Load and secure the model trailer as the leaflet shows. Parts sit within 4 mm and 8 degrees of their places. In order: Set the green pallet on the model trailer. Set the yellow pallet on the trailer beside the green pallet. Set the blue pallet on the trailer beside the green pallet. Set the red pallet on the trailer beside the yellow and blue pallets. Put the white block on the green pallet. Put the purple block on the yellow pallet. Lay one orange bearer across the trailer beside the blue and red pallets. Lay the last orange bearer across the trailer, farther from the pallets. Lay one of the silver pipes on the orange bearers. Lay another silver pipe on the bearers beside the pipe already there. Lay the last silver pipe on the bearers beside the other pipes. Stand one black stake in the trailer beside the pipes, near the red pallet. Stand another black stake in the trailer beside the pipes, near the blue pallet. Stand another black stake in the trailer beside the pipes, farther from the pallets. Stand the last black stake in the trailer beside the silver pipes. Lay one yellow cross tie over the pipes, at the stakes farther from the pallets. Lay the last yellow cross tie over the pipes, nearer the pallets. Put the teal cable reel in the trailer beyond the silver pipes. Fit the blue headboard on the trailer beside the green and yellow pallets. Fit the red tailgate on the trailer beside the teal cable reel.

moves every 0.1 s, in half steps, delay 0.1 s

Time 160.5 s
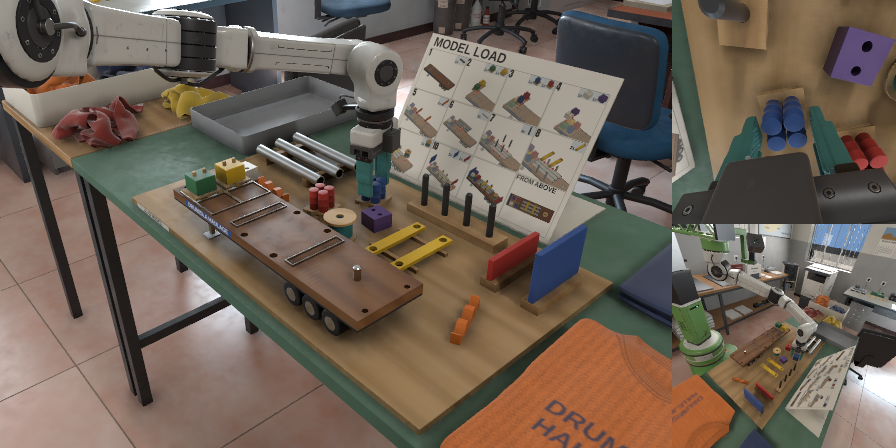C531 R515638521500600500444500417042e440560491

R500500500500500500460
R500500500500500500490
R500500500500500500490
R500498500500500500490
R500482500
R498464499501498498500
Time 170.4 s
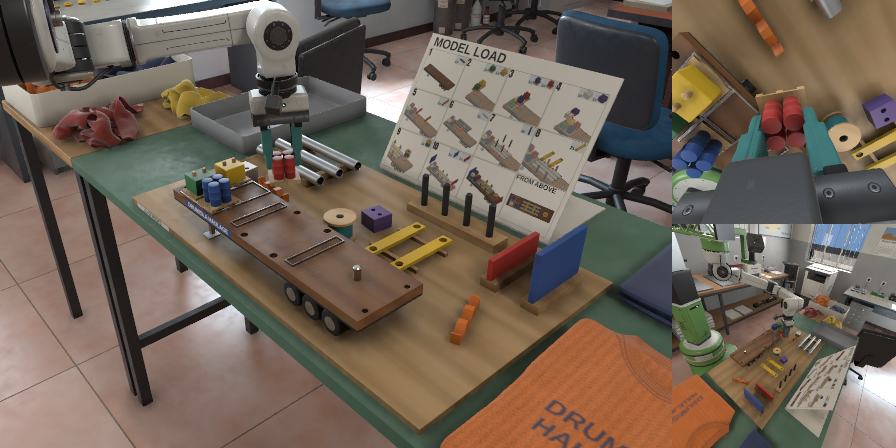C531 R471618508501600500597499525039e389562490

R458494486499462502500
R458496486500464500500
R461500489500466500500
R465502490500470500500
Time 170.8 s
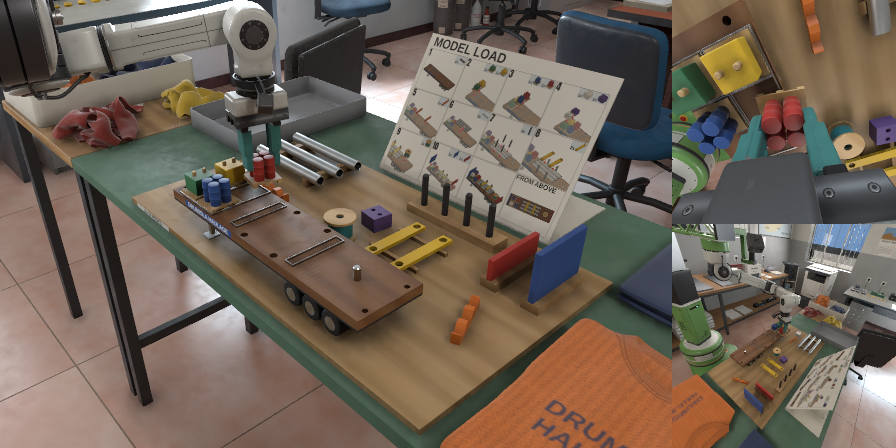C531 R462617505500600500586500551039e380565486

R475504492500476500500
R485506494500484500500e486504492
R493506497499492502500
R498506499
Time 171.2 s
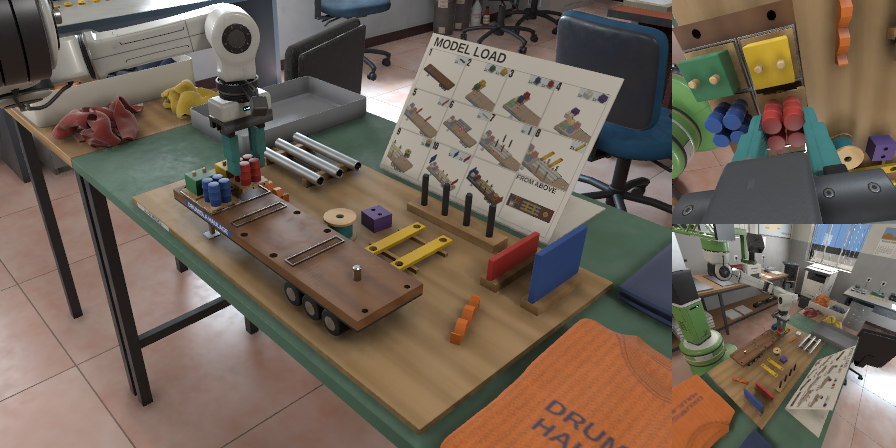C531 R457619503500600500577500564039e377567484

hold
hold
hold
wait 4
R500508500502500501500
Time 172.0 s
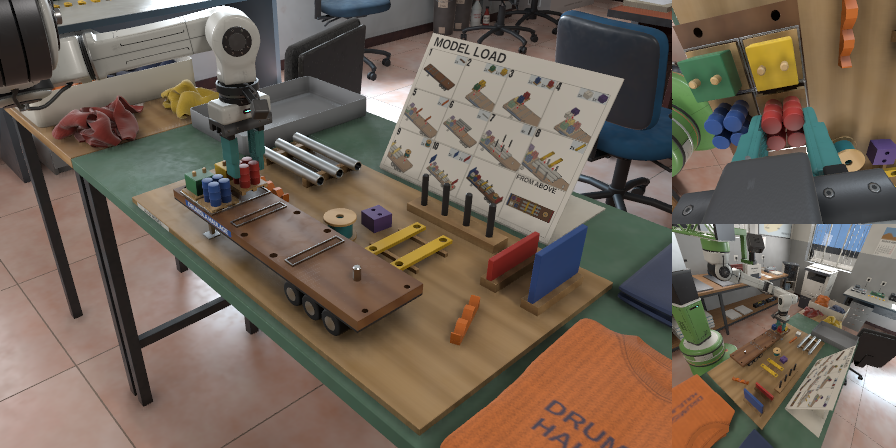C531 R457619503500600500577500564039e377567484

R500514500504500501500
R500516500504500501500
R500514500
hold
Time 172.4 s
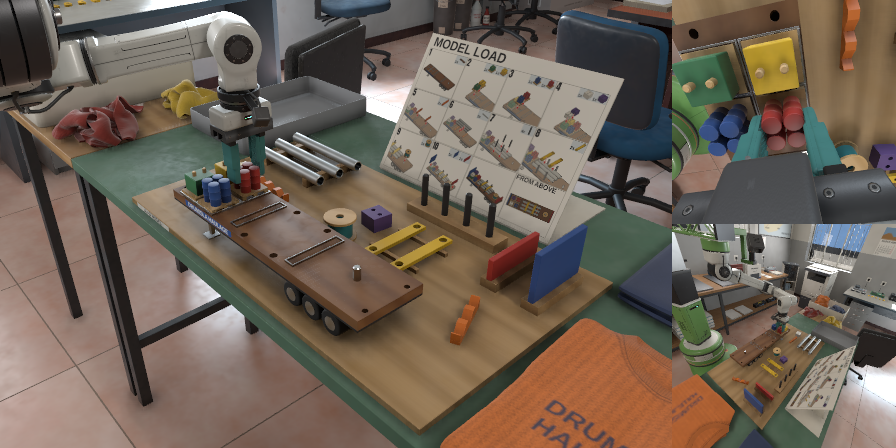C531 R457623503499600502577500564039e378568484

R500502500
hold
hold
R500502500500500500510
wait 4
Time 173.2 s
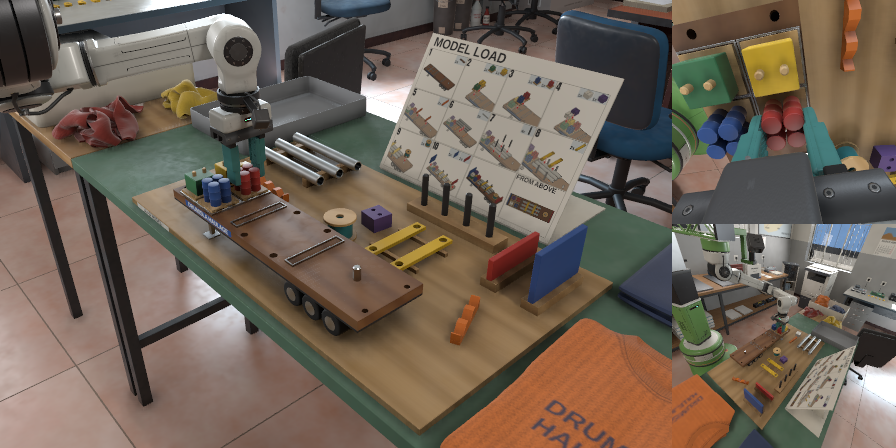C531 R457623503499600502577500564046e377569484

hold
R500494500
R500484500
R498474499
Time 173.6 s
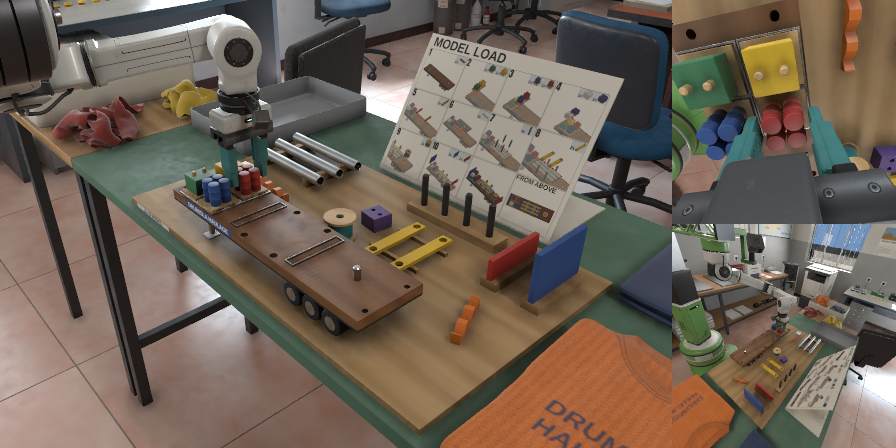C531 R457622503499600502577500564049e377568484

R498466499
R499452504e500472511
R500436511500498500500e502460516
R495442528500496500509
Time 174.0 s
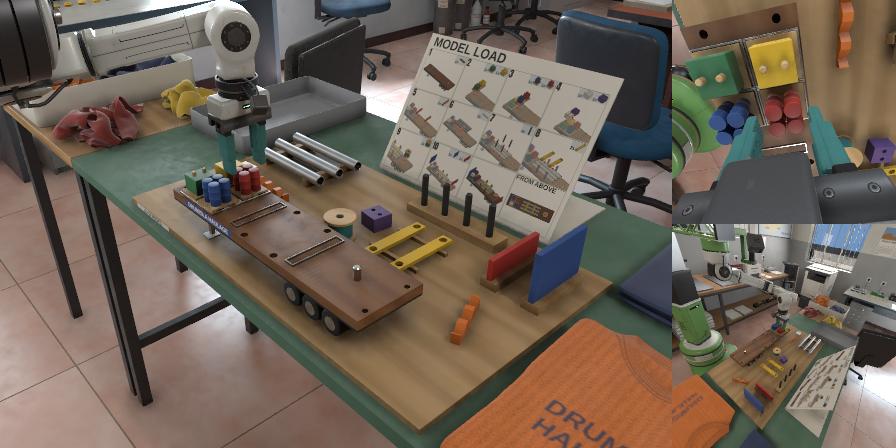C531 R457614504499600502577499564049e377563486

R490464552500496500500
R486494574498496499500
R485524587498496499500
R484548593500496500500
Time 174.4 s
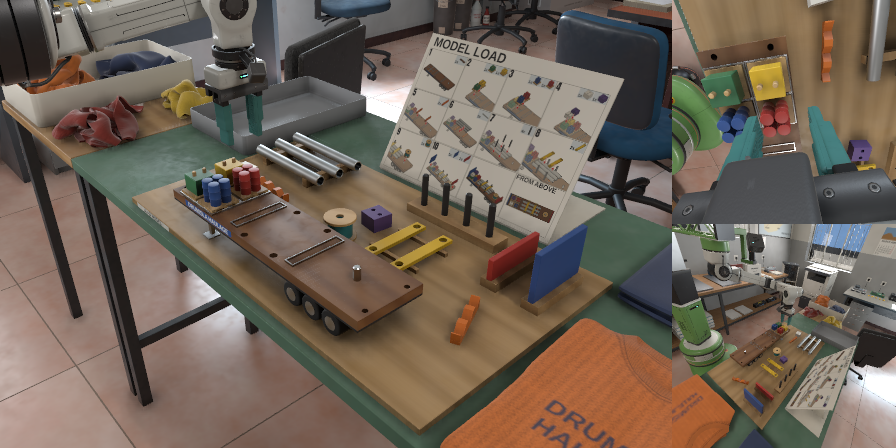C531 R455608516499600501575500566056e379560488

R485560591500496500500e521510506
R485566587501496498500e527510509
R486568585501496498500
R487566577500496500500
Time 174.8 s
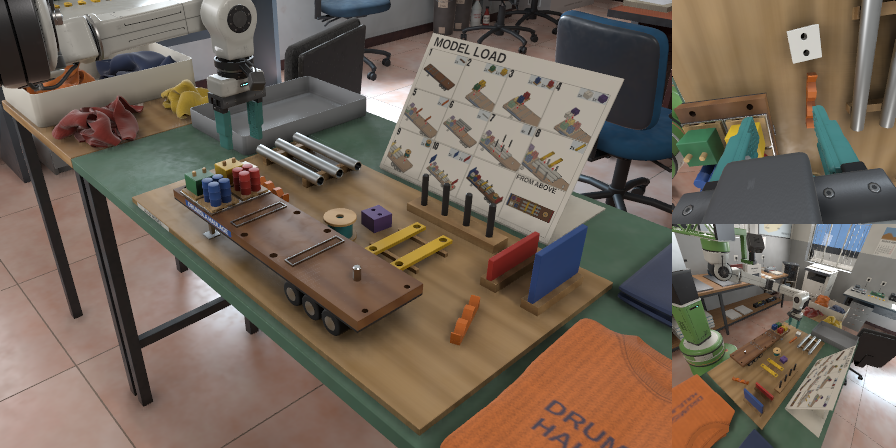C531 R452621535500600500573500569058e384562489

R490562563500496500500
R493552545
R496540526503498499500
R497526512
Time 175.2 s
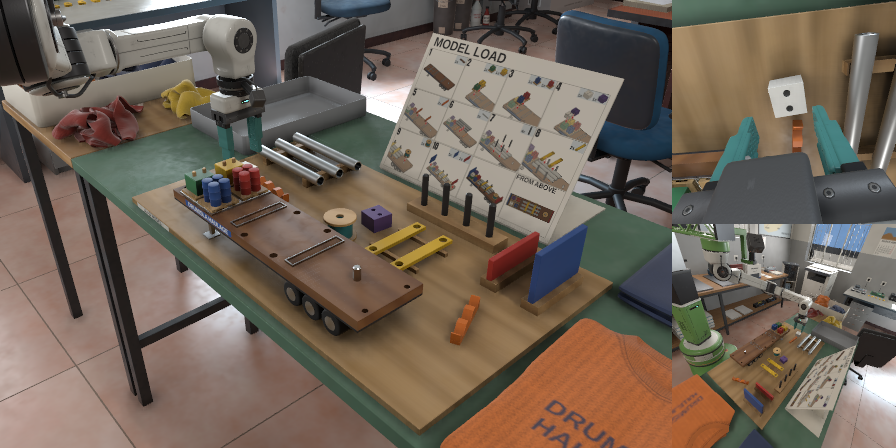C531 R450633547500600499571501570058e391566490

R499512504
hold
hold
hold
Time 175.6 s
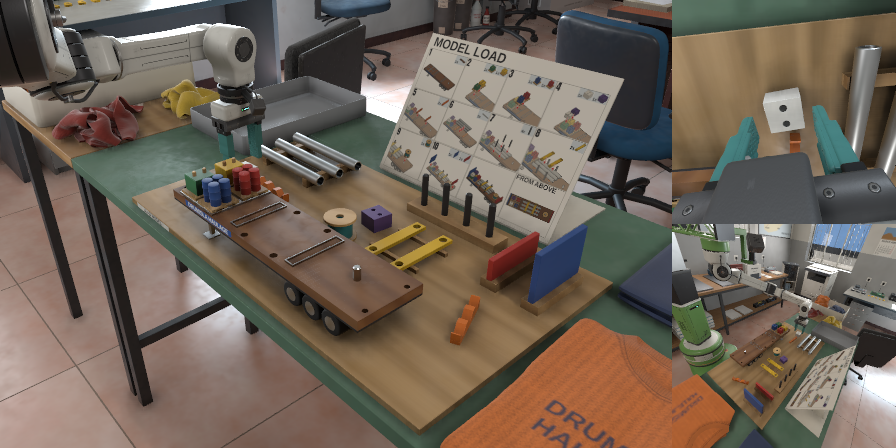C531 R449635548500600500571500571058e392566490

R500512500
R502526501
R502534501
R500530500
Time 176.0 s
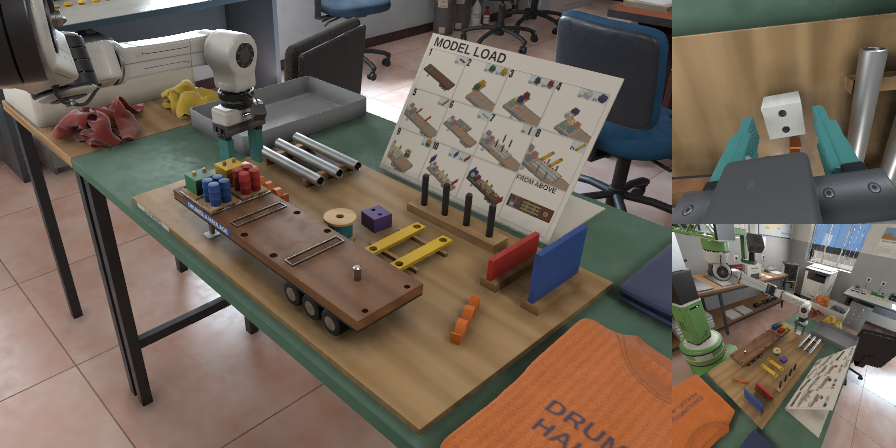C531 R450640549500600500571500571058e393568489

R499518497
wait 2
R500500500500500500460
R500500500500500500460
R502498501500500500460
hold
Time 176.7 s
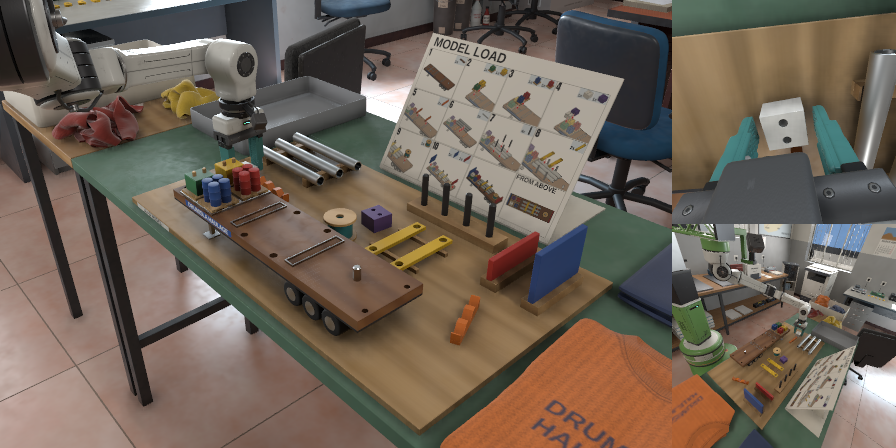C531 R449642548500600500571500571058e394570489

R500498500
R498500499500500500460
R498500499500500500460
R500500500500500500490
